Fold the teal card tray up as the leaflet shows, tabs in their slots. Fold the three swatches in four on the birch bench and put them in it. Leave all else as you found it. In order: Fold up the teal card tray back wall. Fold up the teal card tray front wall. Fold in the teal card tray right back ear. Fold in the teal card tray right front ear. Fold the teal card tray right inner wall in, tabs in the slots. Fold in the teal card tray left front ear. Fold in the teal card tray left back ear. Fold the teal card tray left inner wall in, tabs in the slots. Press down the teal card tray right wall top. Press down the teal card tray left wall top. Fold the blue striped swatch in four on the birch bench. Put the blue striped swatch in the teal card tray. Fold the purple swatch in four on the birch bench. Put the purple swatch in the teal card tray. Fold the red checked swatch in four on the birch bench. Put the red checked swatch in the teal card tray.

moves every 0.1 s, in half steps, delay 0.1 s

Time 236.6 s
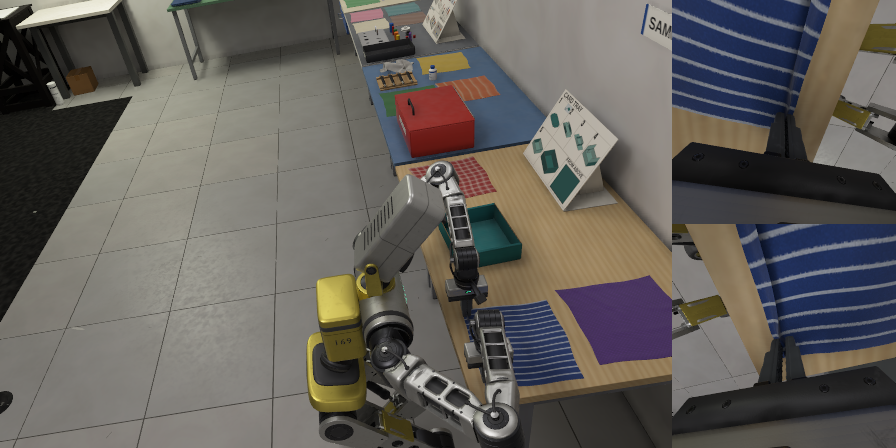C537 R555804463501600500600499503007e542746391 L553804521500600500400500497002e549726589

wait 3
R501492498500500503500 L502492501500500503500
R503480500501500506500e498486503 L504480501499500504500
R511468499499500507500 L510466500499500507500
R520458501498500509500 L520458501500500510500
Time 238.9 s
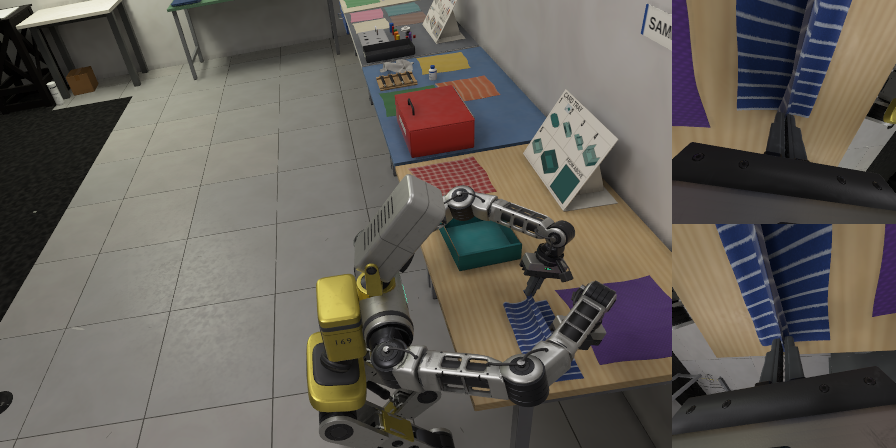C537 R601793463468595499595532503002e563745420 L600793523468595499405468498002e561741567

R516536500499500507500 L516536500501500508500
R507530501499500504500 L507528501501500506500
R503516500 L503516500500500503500
R500504500
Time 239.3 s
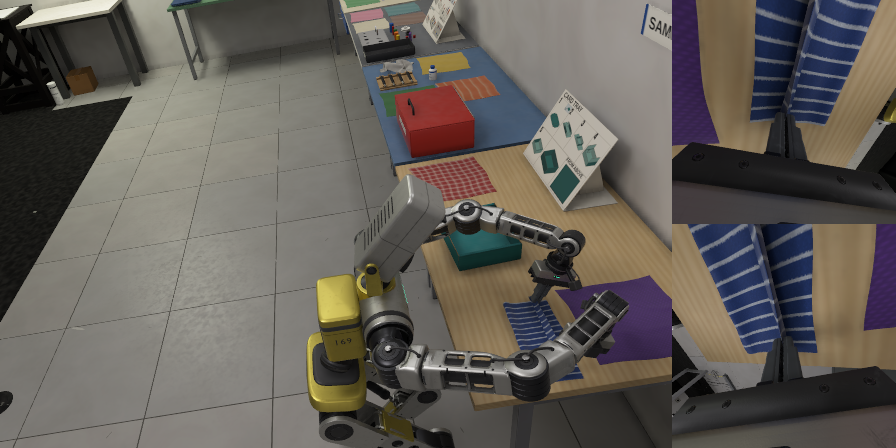C537 R604800464462593499593538503002e565749423 L603800523463593499407463498002e563746562

hold
hold
hold
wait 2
R503498500
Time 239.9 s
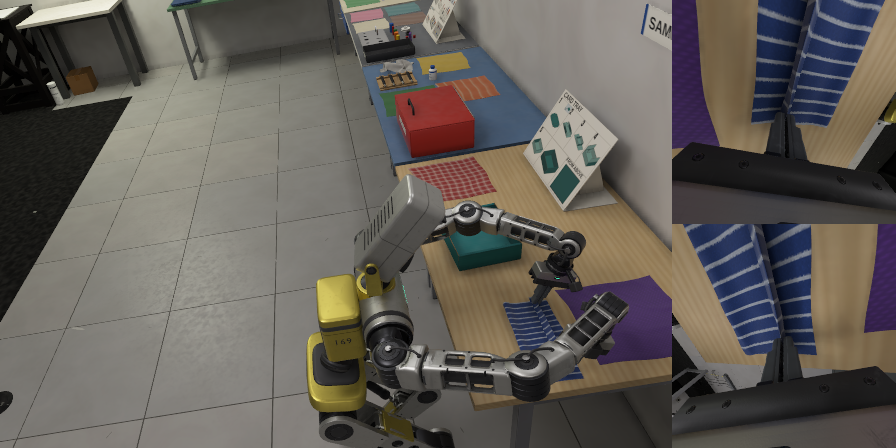C537 R604800464463593499593537503002e565749423 L603800523463593499407463498002e563746562

hold
R500500500
hold
hold
R503500500500500497513 L502502501500500497513
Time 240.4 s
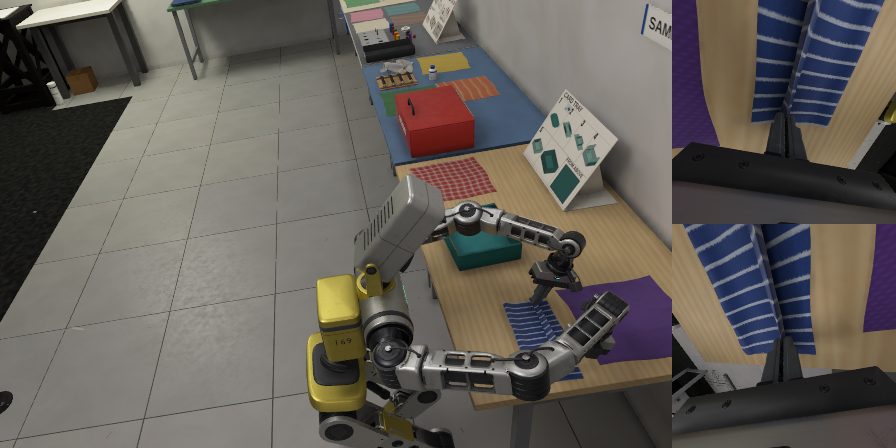C537 R604800464463593499593537503002e565749423 L603800523463593499407463498002e563746562

R504502501501500493528 L504502501499500492528
R506502499500500487500 L507502501500500487500
R508502499501500483510 L508502499501500483510
R510502500501500480500 L507502501501500483500
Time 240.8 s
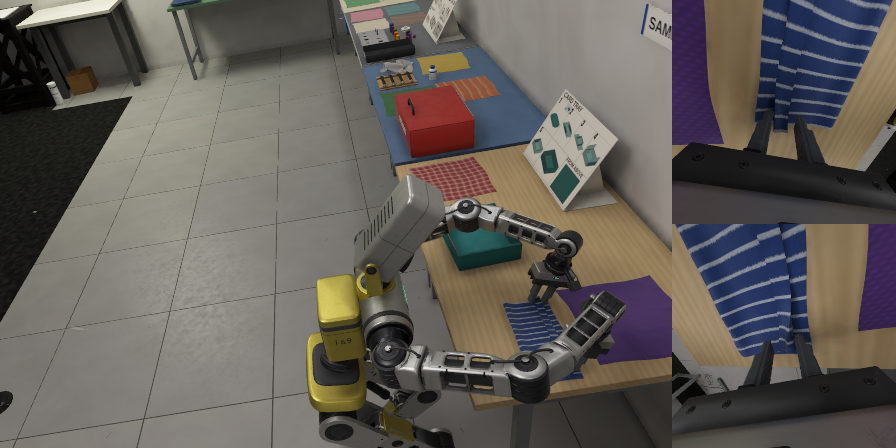C537 R606801463471596499596529503040e564748420 L604801523471596499404471497040e562744566

R509502502501500483500 L507502501501500483500
R504502501500500490500 L506502499
L503500500500500497500
hold
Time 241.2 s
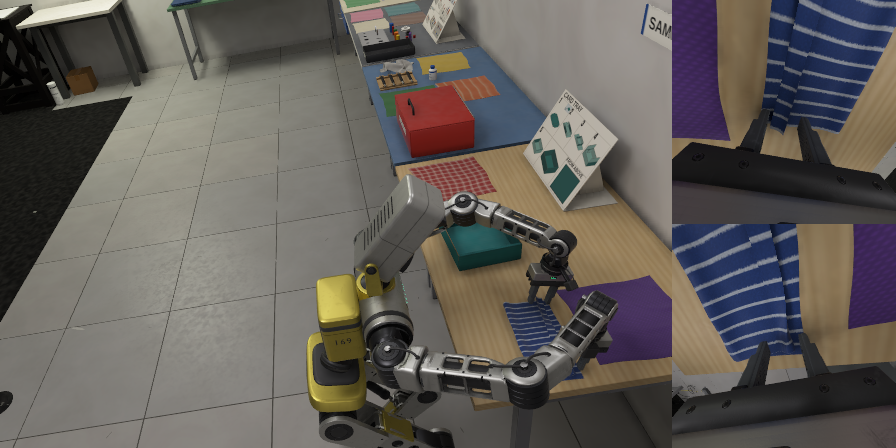C537 R607801464479598499598521503040e563747418 L605801523479598500402479497040e561742569

hold
R503502500500500490497 L501502498500500490497
R506506499501500480500 L506506499501500480493
R511502499501500480496 L512502502499500479500
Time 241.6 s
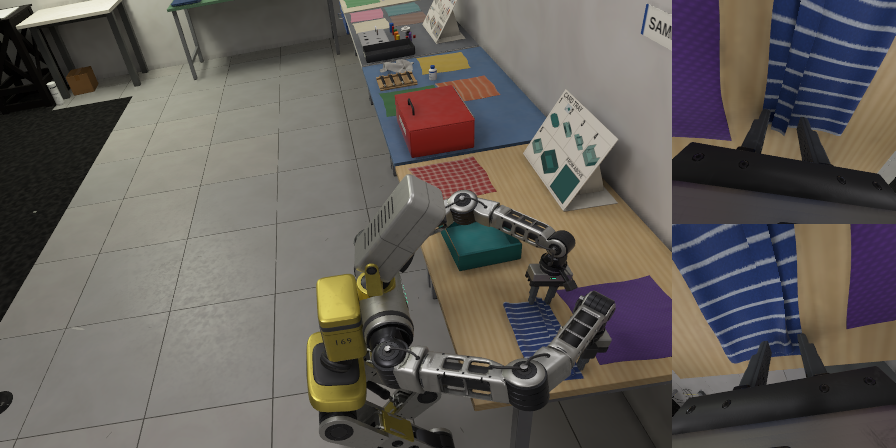C537 R608802464487599500599513503037e562747415 L606802523486599500401486497033e560741571

R517498501501500483492 L517498501499500482496
R520496501501500483500e495490493 L520494501500500484500
R520496501500500484496e495488496 L521496499501500486496e494486501
R520498501500500487500 L520500501501500486500
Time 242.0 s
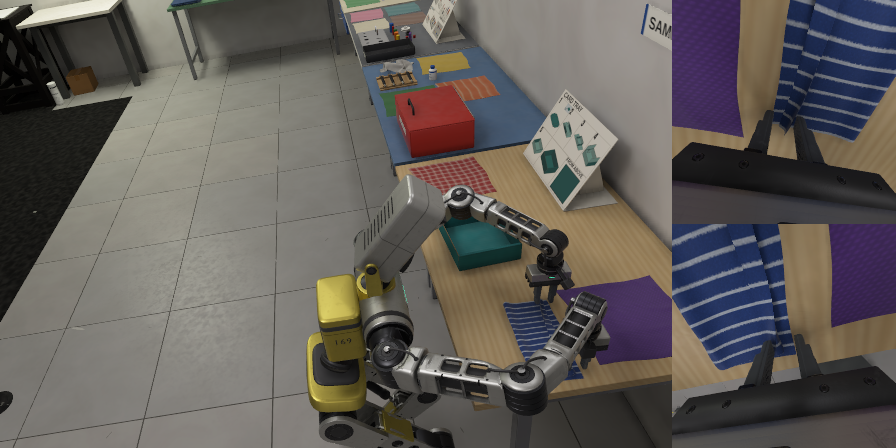C537 R612801464499600500600501503025e560745413 L610801523499600500400499497025e559738573

R520502501500500487500 L518502499500500487500
R516508500500500490500 L517506501500500490500
R513510500501500493500 L514510501501500493500
R508512499 L507514501
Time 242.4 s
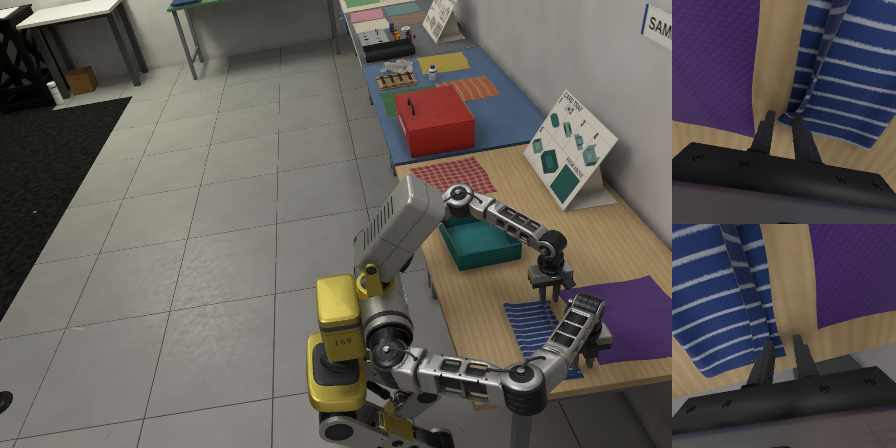C537 R615802464507600500600493503025e560745413 L614802523507600501400507497025e559738573

R504510501 L503512500
R502506501
hold
R501496498 L503496500
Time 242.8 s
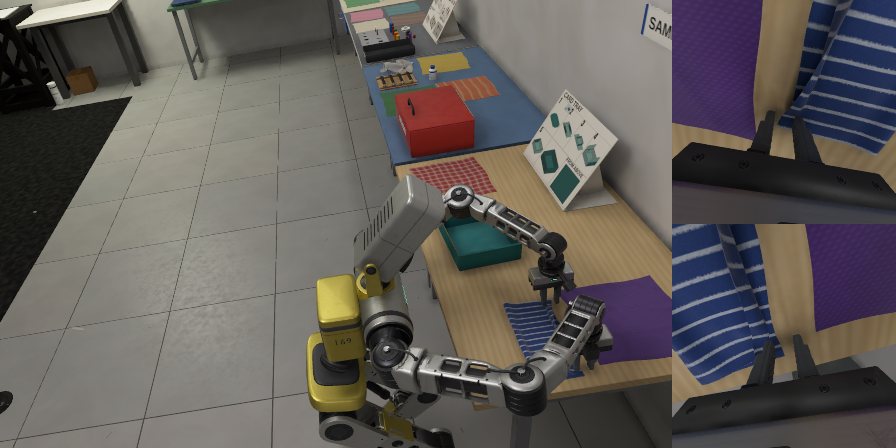C537 R616803464507600500600493503025e560746413 L614803523507600501400507497025e559739573

R503484500500500500505 L503484500500500500505
R504464501 L504464498
R504452501 L506452499
R503466500 L503468500
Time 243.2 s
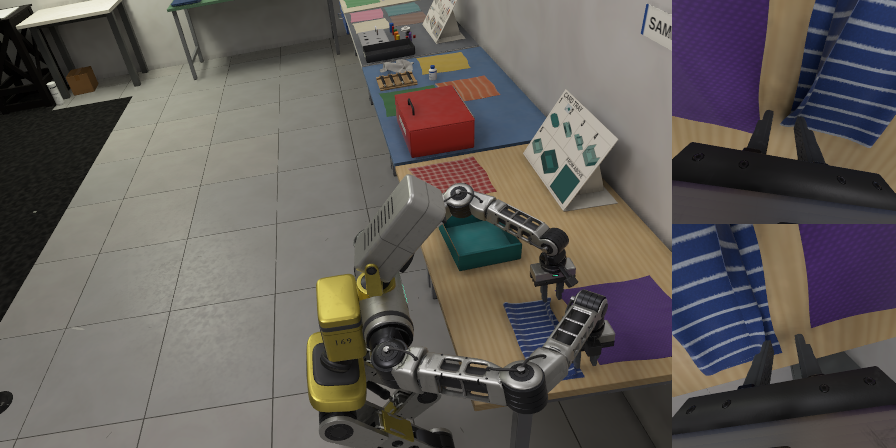C537 R617797464507600500600493503030e560743414 L615797523507600501400507497030e559736572

hold
L500500500
hold
hold
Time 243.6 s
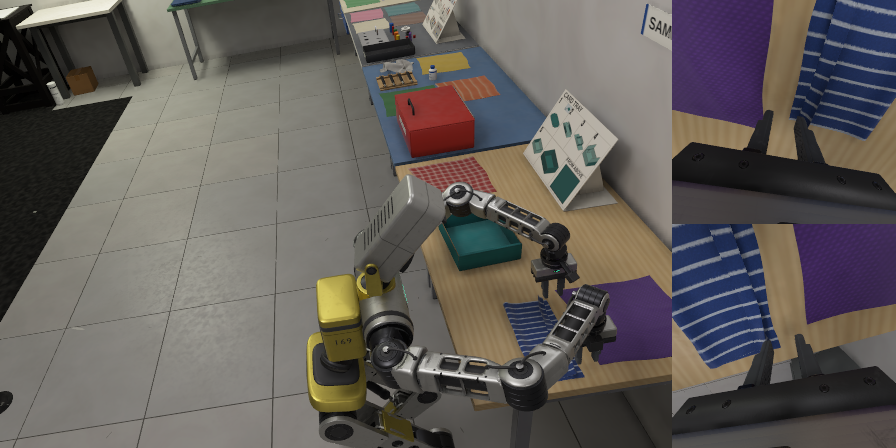C537 R617795464507600500600493503030e560743414 L615795523507600501400507497030e559736572

hold
hold
hold
hold
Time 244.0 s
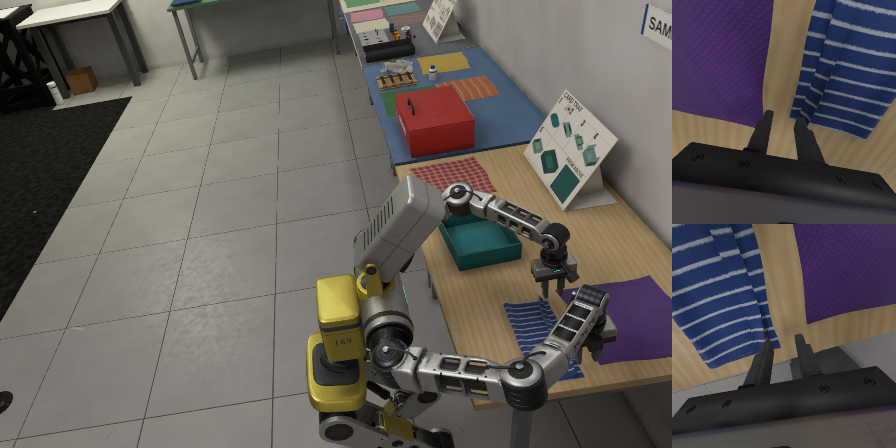C537 R617795464507600500600493503030e560743414 L615795523507600501400507497030e559736572

R487500500499500504512 L484500498499500504512
R473500499501500508520 L468500495499500507520
R466504498501500508500 L463504496500500510500
R468512498501500508500 L464512497500500510500
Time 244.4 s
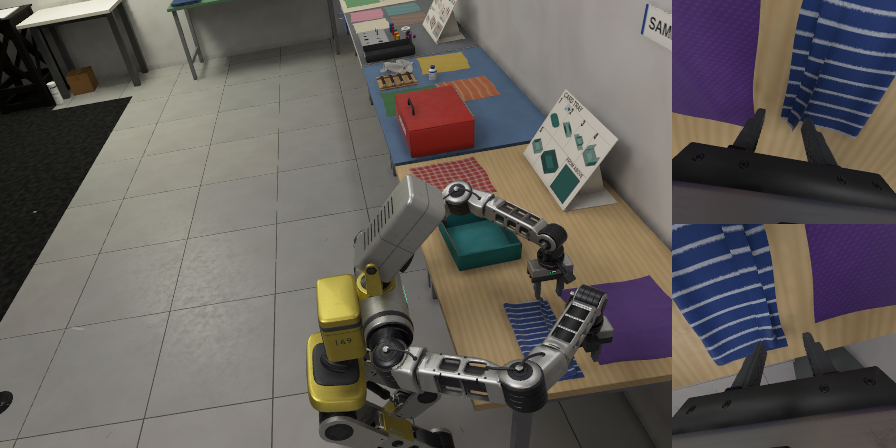C537 R612796464503600500600497503050e559743412 L610796522503600500400503497050e558735574

R478522498499500507500 L477522500
R490528500 L490528500
R497528500 L497528500
R500522500 L500522500
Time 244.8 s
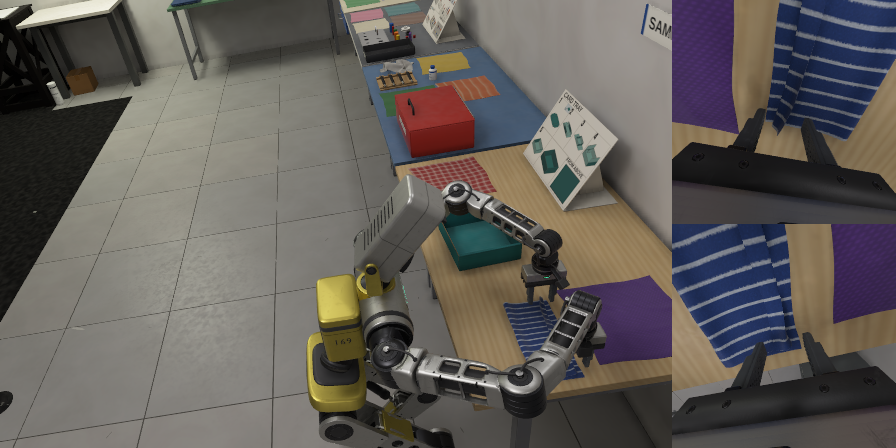C537 R609801463500600500600500503050e559745411 L606801522500600500400500497050e558737575

R500514500 L500514500
R500510500 L500510500
hold
hold
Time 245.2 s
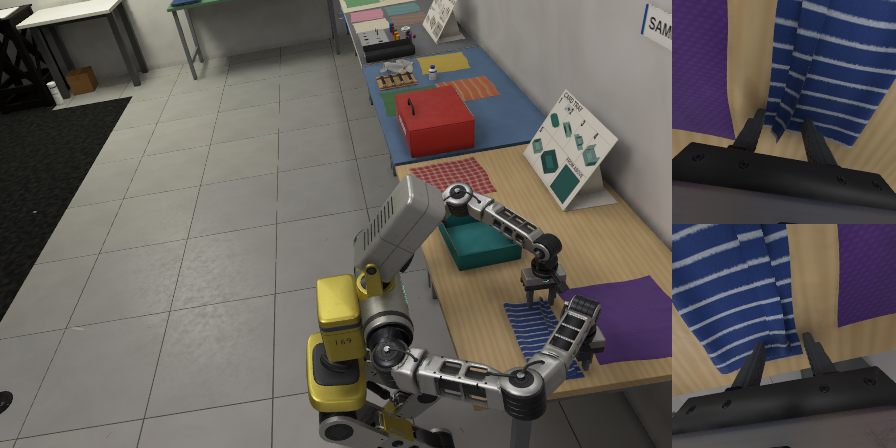C537 R609803463500600500600500503050e559746411 L606803522500600500400500497050e559738575

R500500500500500500490 L500498500500500500490
hold
hold
L500500500
R500500500500500500490 L500500500500500500490
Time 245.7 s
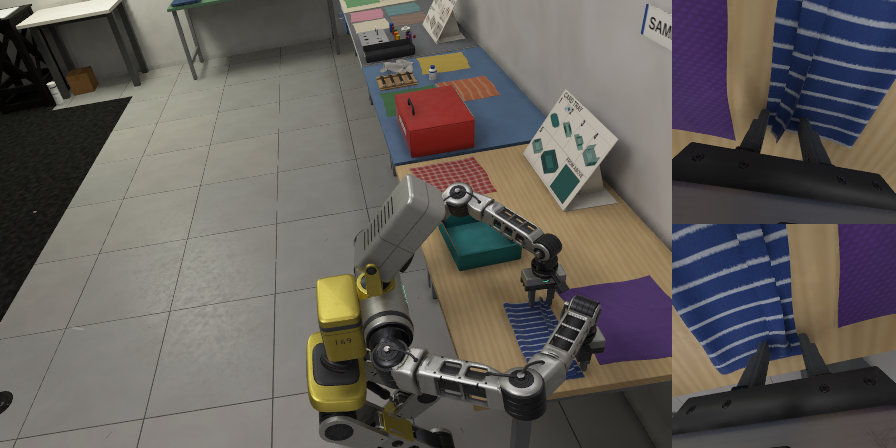C537 R609803463500600500600500503040e559746411 L606803522500600500400500497040e559738575

hold
R500500500500500500490 L503500500500500500490
R502500501
R503500500
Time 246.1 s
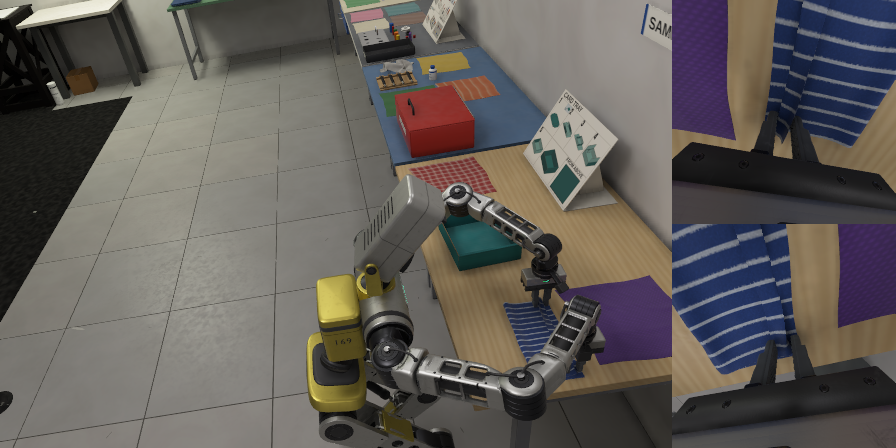C537 R609803464500600500600500503020e559746411 L607803522500600500400500497020e559738575

hold
hold
R500500500500500500492 L500500500500500500490
L500500500500500500490
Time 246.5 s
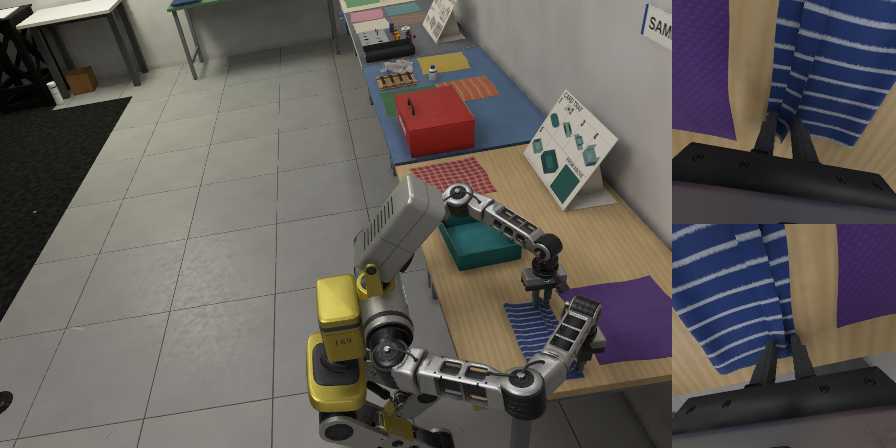C537 R609803463500600500600500503012e560746411 L607803522500600500400500497010e559738575

hold
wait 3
L502500501500500500503
L502500501500500500503
L500500500500500500497
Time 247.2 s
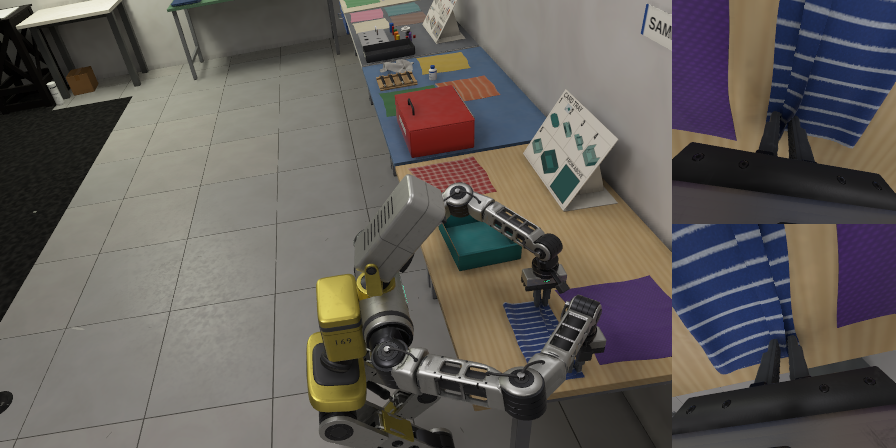C537 R609803463500600500600500503012e560746411 L607803522500600500400500497013e559738575

hold
hold
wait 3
L500500500500500500503
hold
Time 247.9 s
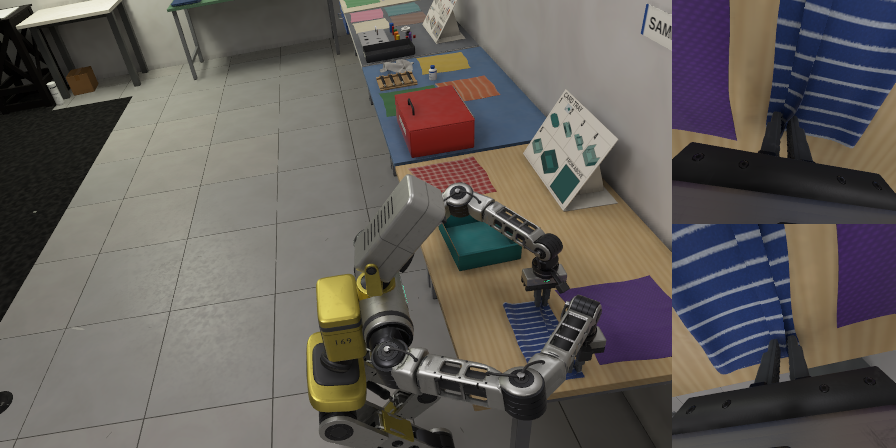C537 R609803464500600500600500503012e560746411 L607803522500600500400500497010e559738575

hold
L500500500500500500497
hold
hold
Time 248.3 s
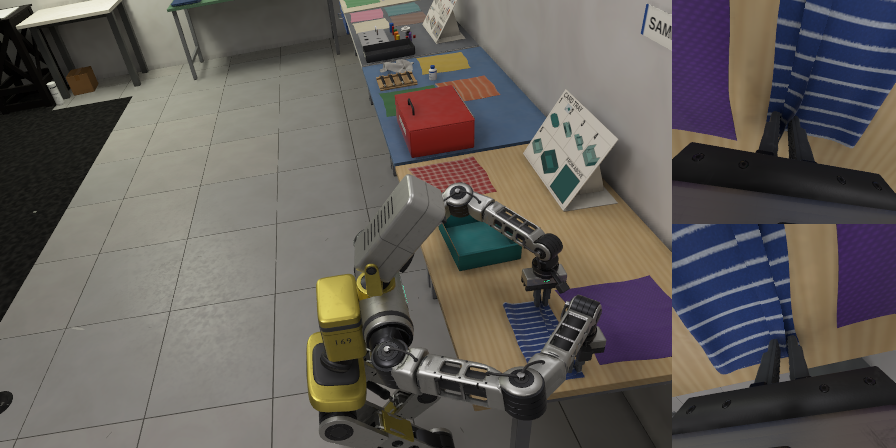C537 R609803464500600500600500503012e560746411 L607803522500600500400500497010e559738575

hold
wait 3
L500500500500500500503
hold
L500500500500500500497
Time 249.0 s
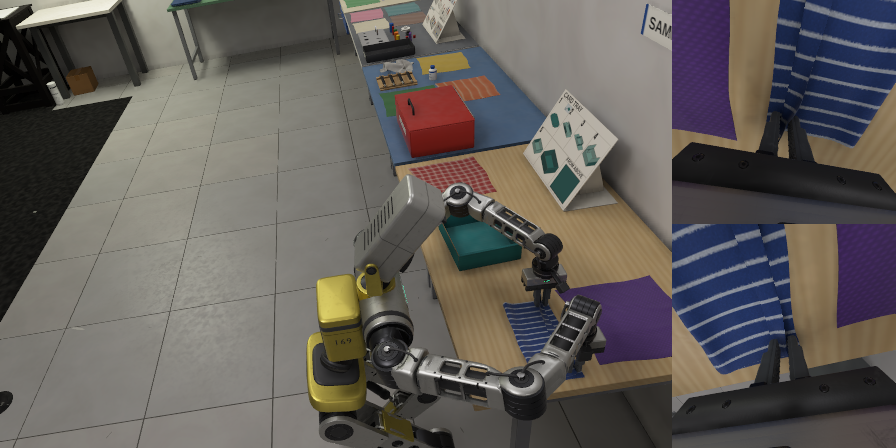C537 R609803464500600500600500503012e560746411 L607803522500600500400500497013e559738575

hold
hold
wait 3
L500500500500500500503
hold
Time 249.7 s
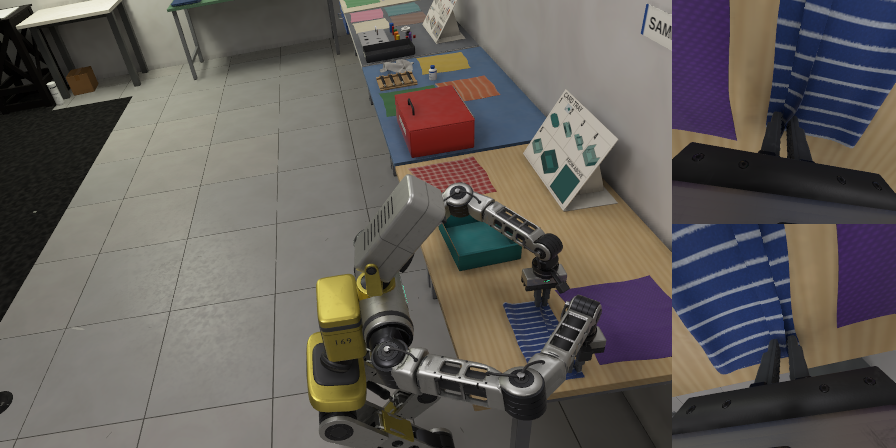C537 R609803464500600500600500503012e560746411 L607803522500600500400500497012e559738575

hold
L500500500500500500497
hold
L500500500500500500503
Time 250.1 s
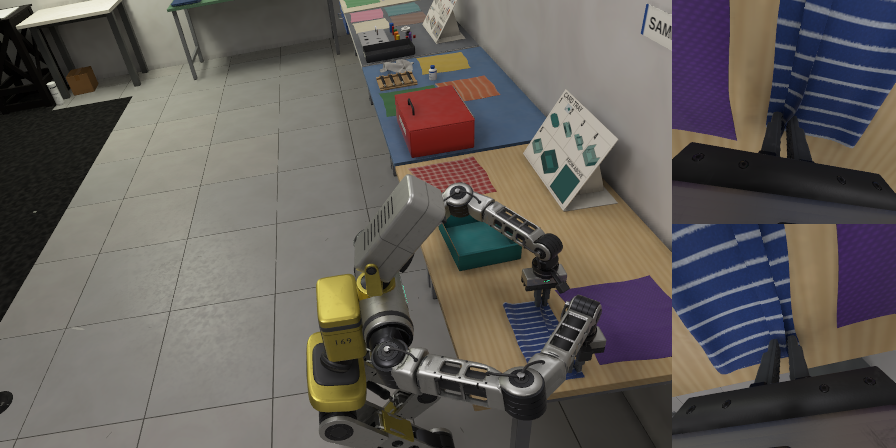C537 R609803464500600500600500503012e560746411 L607803522500600500400500497009e559738575

hold
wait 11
R500500500500500500494 L500500500500500500494
R500500500500500500494 L500500500500500500494
R500500500500500500495 L500502500
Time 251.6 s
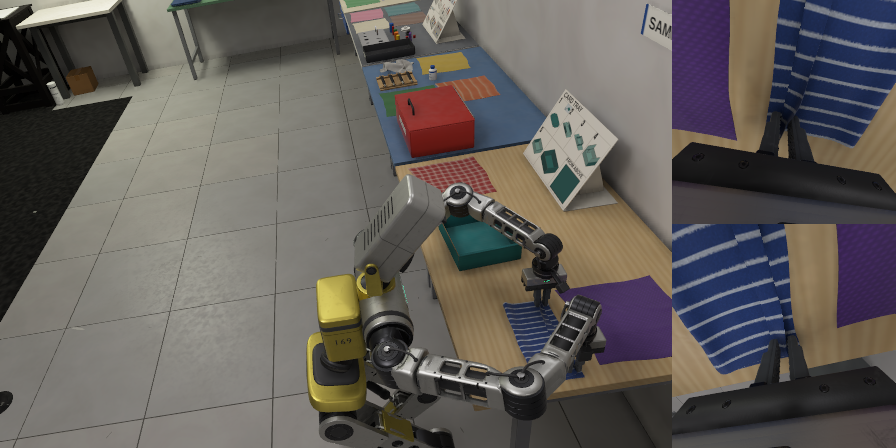C537 R609803463500600500600500503003e560746411 L607803522500600500400500497004e559738575

hold
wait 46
R500498500 L502504501
R503492500499500504500 L502496501501500506500
R506484499498500512500 L504488501500500513500
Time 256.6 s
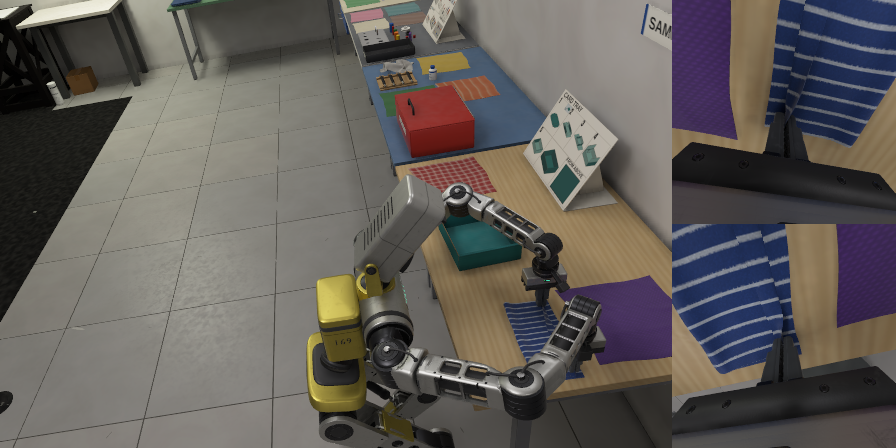C537 R609802463499600500600502503002e560746412 L607802522498600500400498497002e559738575

R507476501501500518500 L508478499499500517495
R507472501501500521500 L508472499499500520500
R509476502499500520500 L508476499501500521500
R509482502499500517500 L509482502501500518500
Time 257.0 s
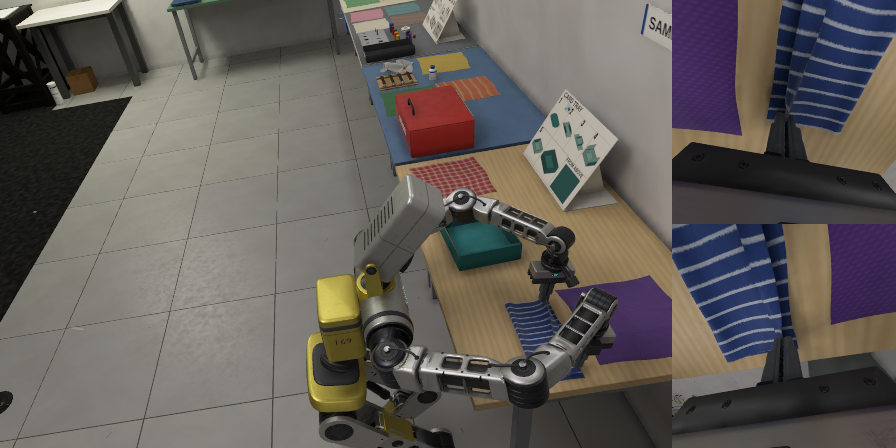C537 R611797464484599500599516503002e563745419 L609797522484599500401484497002e561740567

R504490501500500510500 L504490501500500510500
hold
hold
hold
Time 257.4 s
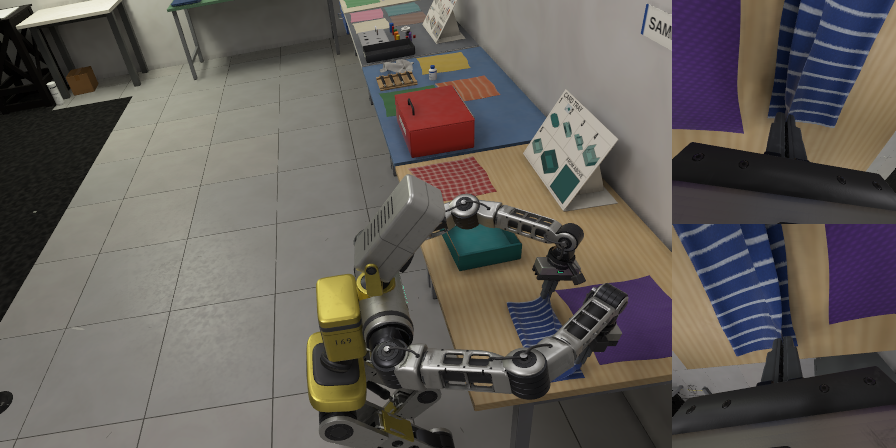C537 R612796464480598500598520503002e564745422 L609796522480598500402480497002e561741564

hold
R493490499 L493488499
R483480499 L484474500
R470472499500500497500 L473464502500500497500
R459468500501500493500 L463460501499500494500
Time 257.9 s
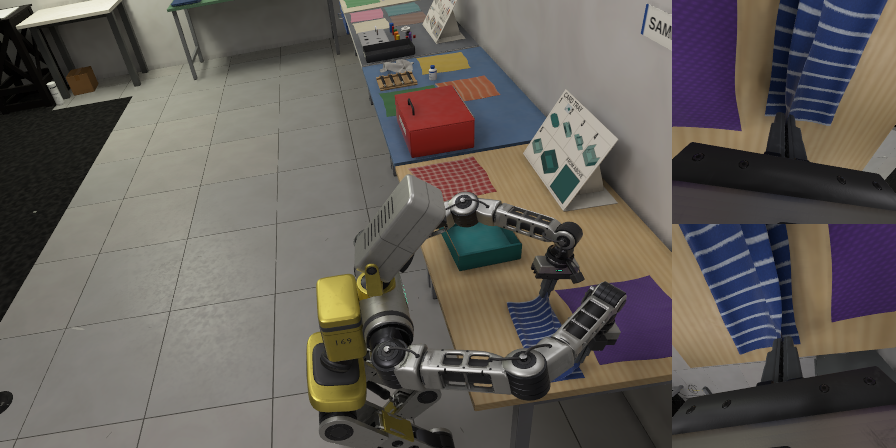C537 R609793463480598500598520503002e563743419 L607792523480598500402480497002e560738567

R446468500500500490500e471474454 L452460500501500493500e475454544
R439472500499500492500 L446464498499500492500
R437480499501500493500 L444474499499500492500
R440488498501500493500 L446486500501500493500
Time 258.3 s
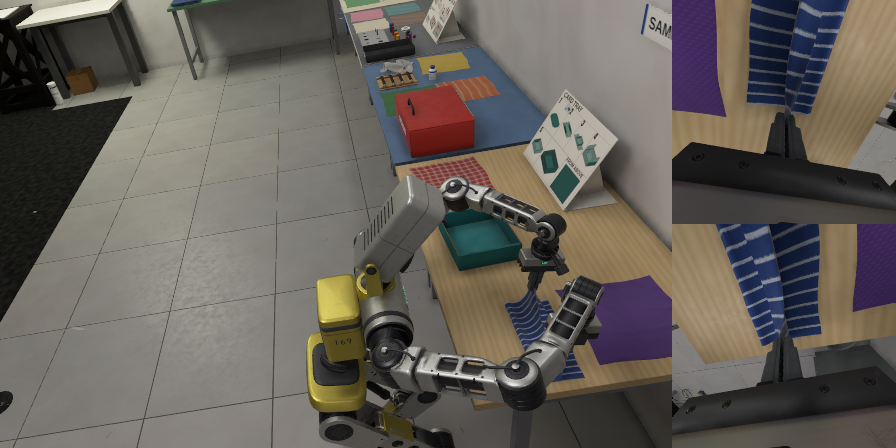C537 R597787463487599499599513503002e556739409 L596784522487599499401487497002e555729577

R450500499 L454498499
R463510499 L467510499
R486520499501500506500 L490522500499500504500
R506526499501500508500 L510530500499500507500
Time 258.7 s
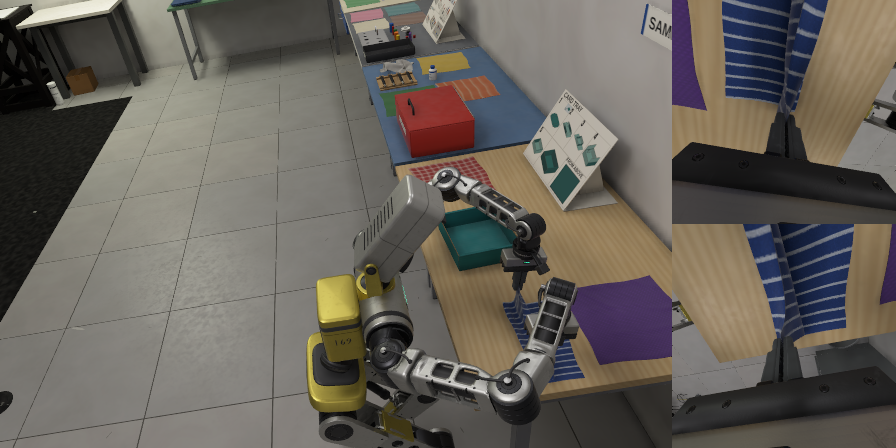C537 R587787463489599500599511503002e553740404 L588785522489599500401489497002e553728581

R524530502500500510500 L528534500500500510500
R533532501500500510500 L537536501500500510500
R537530501500500510500 L543536501501500508500
R540530501501500508500 L546534501501500508500
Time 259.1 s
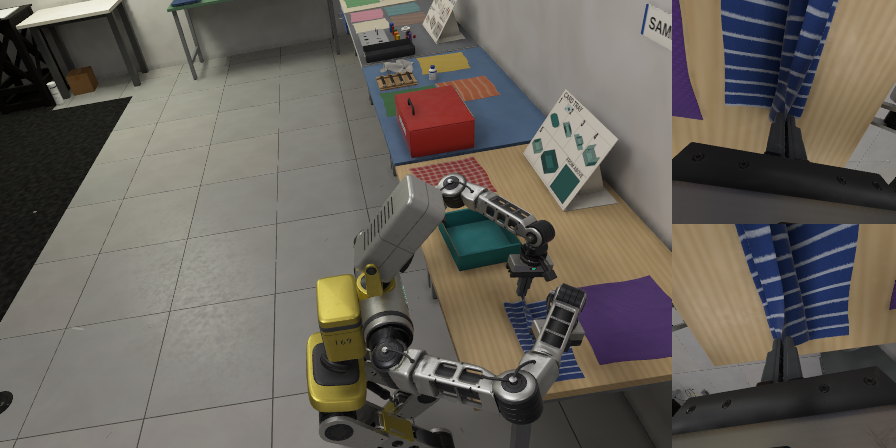C537 R593794463482598500598518503002e557743409 L594792522482598500402482497002e557735576

R540526501499500507500 L543530501500500510500
R536522500499500507500 L540526501499500507500
R530516501499500507500 L533520501501500506500
R523512500 L524516499499500504500
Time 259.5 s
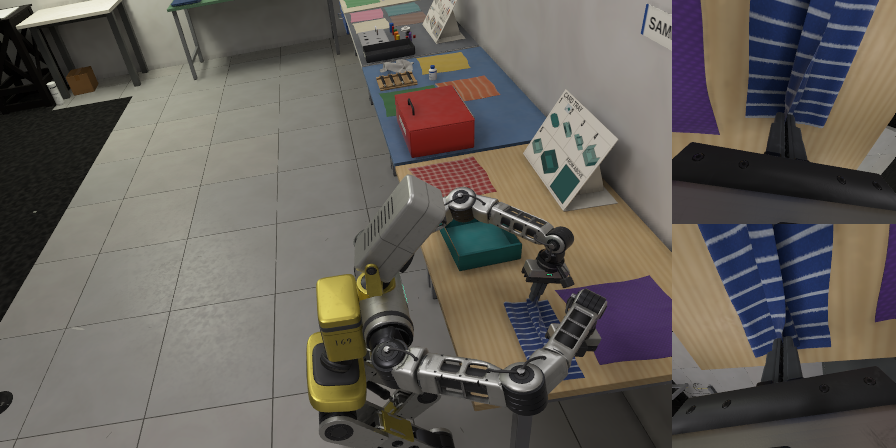C537 R601799463476597500597524503002e562746416 L603798523476597499403476497002e561742567

R513506500 L513508500
R504502501500500500500
R500500500
hold
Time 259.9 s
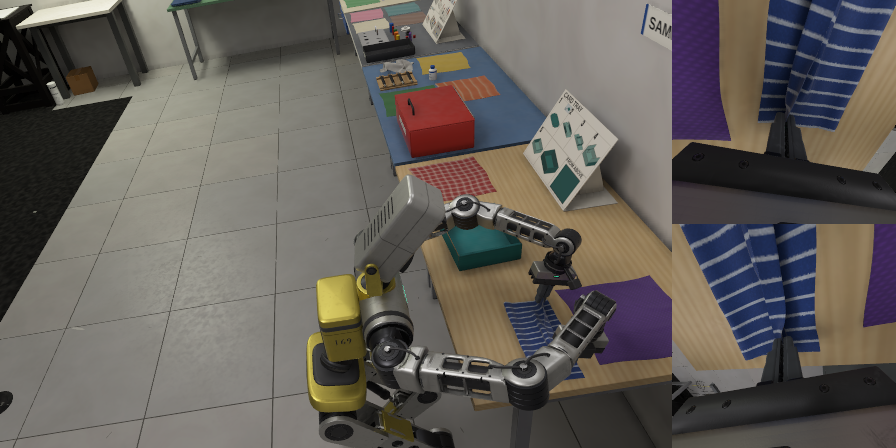C537 R603800464474597499597526502002e563747417 L606800523474597499403474497002e562743566

hold
hold
R510500500 L507500501500500503500
R518502499 L516498500501500506500
R520504501 L518500499501500506500
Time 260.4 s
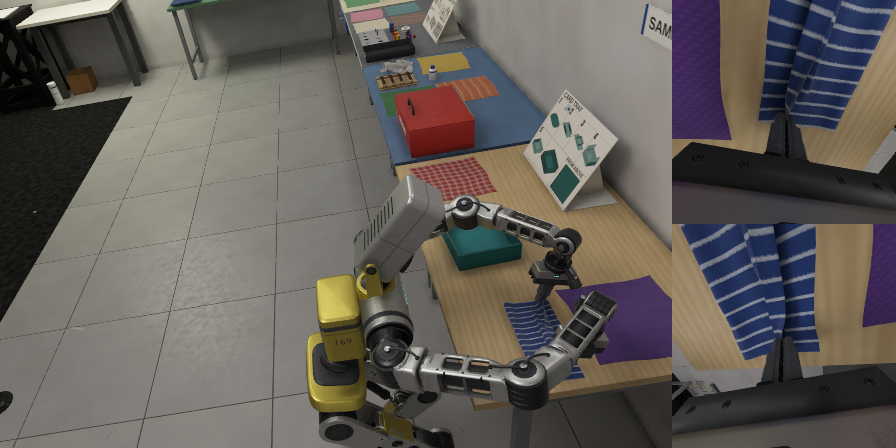C537 R605800464474597500597526502002e563747418 L607799523473596499404473497002e562744562

R516504500 L516500500502500504500
R513504500 L512498502502500504500
R510504500500500500540 L508498499499500504500
R504502501500500500540 L504498501
